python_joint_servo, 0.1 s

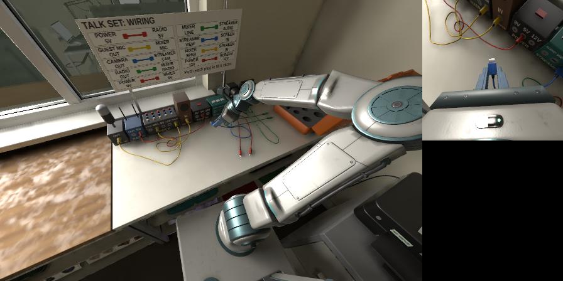R joints 98 34 91 123 -4 41 -62, 470 -59 94, 34 46 -82, 80 -60 0, 18. Torso joints 319. Base. Camera -2 125 548, 62 -21 -75, -32 -95 0
arm.servo_j([1.704, 0.595, 1.595, 2.148, -0.074, 0.713, -1.077])
arm.gripper.move(0.018)
torso.move(0.319)
base.move(0.000, 0.000, 0.000)

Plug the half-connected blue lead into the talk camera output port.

arm.servo_j([1.684, 0.599, 1.499, 2.108, -0.064, 0.626, -1.023])
arm.gripper.move(0.000)
